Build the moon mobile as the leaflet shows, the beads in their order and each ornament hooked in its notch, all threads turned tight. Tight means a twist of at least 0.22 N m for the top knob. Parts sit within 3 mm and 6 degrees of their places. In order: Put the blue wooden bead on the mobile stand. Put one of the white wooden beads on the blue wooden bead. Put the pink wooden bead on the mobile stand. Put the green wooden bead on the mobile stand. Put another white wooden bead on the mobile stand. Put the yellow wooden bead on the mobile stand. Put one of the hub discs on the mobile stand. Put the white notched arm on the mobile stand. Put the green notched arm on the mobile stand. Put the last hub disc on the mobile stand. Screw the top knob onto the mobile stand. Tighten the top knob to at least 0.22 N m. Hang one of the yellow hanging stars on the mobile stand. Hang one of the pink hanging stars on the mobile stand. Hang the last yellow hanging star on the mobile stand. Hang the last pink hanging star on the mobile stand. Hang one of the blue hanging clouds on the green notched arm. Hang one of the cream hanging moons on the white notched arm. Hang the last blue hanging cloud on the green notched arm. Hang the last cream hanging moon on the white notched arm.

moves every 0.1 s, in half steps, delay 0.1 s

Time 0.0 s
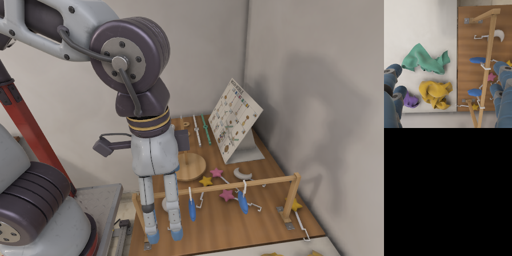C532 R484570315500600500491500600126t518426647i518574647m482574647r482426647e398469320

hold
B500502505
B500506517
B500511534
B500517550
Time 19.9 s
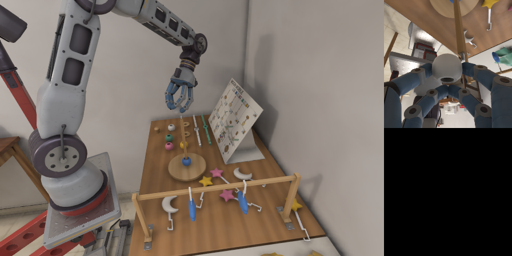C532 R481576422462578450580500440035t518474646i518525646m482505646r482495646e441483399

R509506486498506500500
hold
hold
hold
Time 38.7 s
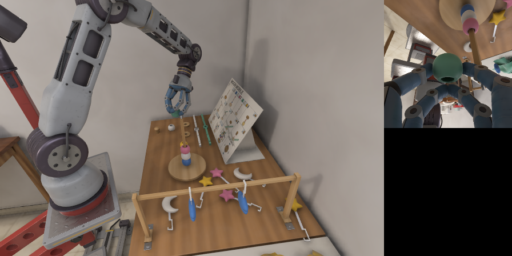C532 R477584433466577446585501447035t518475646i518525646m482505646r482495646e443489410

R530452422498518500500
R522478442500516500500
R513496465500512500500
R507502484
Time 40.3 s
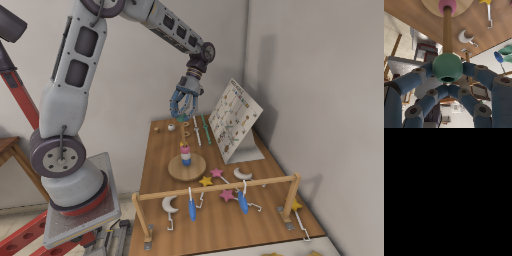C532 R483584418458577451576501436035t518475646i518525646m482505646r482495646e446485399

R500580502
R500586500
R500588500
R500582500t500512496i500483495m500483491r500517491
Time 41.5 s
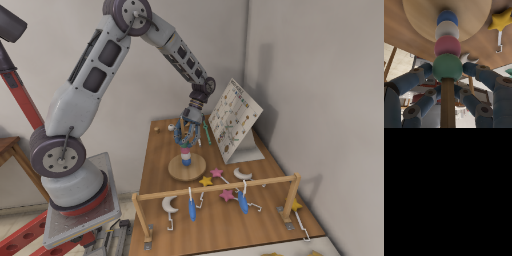C532 R483615418458577451576501436044t518470647i518529646m482509647r482491647e458498409

Rt500491500i500510500m500519500r500481500
Rt500495500i500506500m500518500r500482500
Rt500499500i500502500m500514500r500487500
Rt500502500i500499500
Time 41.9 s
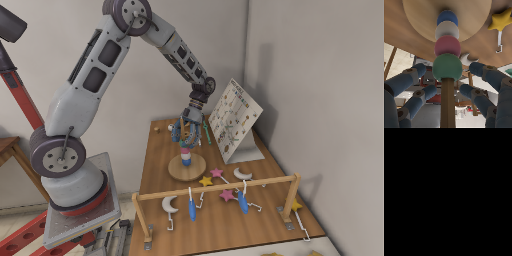C532 R483615418458577452576501436061t518461647i518538646m482527647r482472647e458498409

R506498507i500498500
R512494516t500503500i500497500
R523488538500504500500t500503500i500497500
R531482559500508498500t500502500i500498500m500499500r500501500
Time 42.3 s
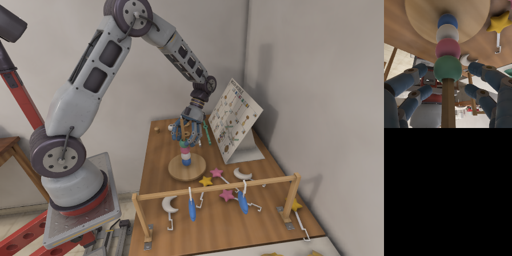C532 R485614420458577452576501435056t518464647i518536646m482533647r482467647e459498409

R528482584499516496500t500502500i500498500m500501500r500499500
R514484601499524496500t500501500
R491498610500530498500
R471512611500532500500r500499500
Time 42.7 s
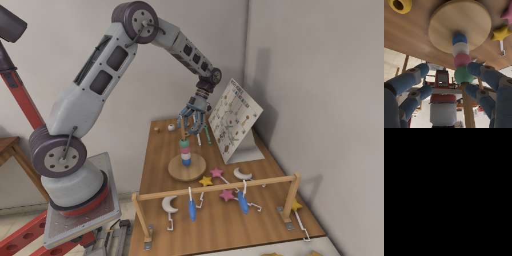C532 R489610439454578457567499426053t518466647i518534646m482534647r482467647e461504415

R456524612500530502500
R450532609500528502500
R447538605500528502500
R445540604503526503500
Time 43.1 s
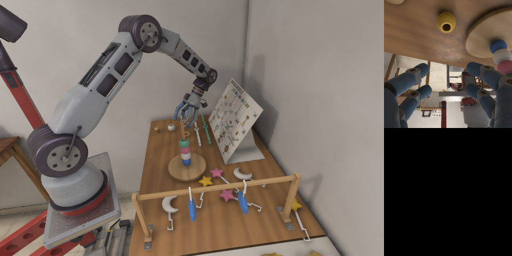C532 R480615462446577467550498414052t518466647i518534646m482534647r482466647e461512425

R445540604505526503500
R445540606504526501500
R445542604502530500500
R446546602502530500500
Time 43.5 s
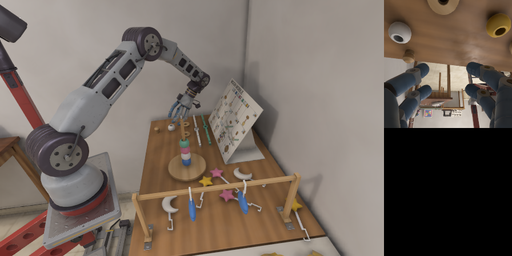C532 R468624484440577479534500406052t518466647i518534646m482534647r482466647e458521435

R451552588502530500500
R461556574500530500500
R474550549500524500500
R485538528500516502500
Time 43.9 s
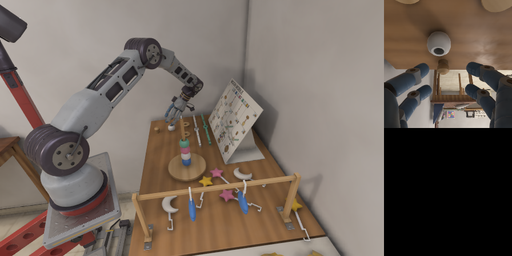C532 R459634502437577491514500401052t518466647i518534646m482534647r482466647e455530444

R492520512
R499508504502504500500
hold
hold
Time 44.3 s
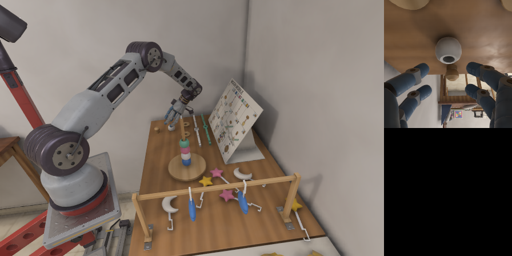C532 R457638505436577495509500400052t518466647i518534646m482534647r482466647e456533445

R500508498
R499518496
R499530496498500500500
R500534498t500502500i500499500m500498500r500502500
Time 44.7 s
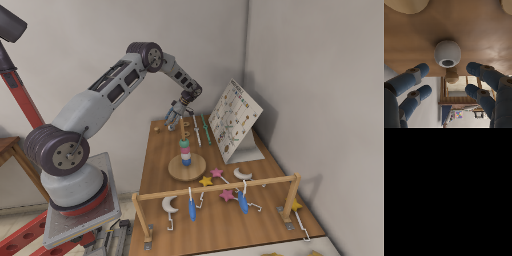C532 R457640504436577495508500400052t518466647i518534646m482534647r482466647e456534445

R500532498t500505500i500495500m500495500r500505500
R500522500t500505500
R500512500t500506500i500495500m500495500r500505500
Rt500506500i500495500m500495500r500505500
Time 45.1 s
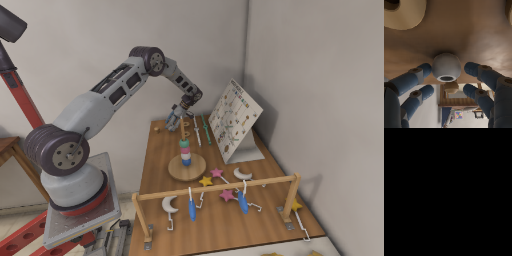C532 R457646504436577494508500400044t518470647i518530646m482530647r482470647e457538447

Rt500506500i500495500m500494500r500505500
Rt500503500i500495500m500494500r500505500
Rt500500499i500501500m500494500r500505500
Rm500494500r500505500
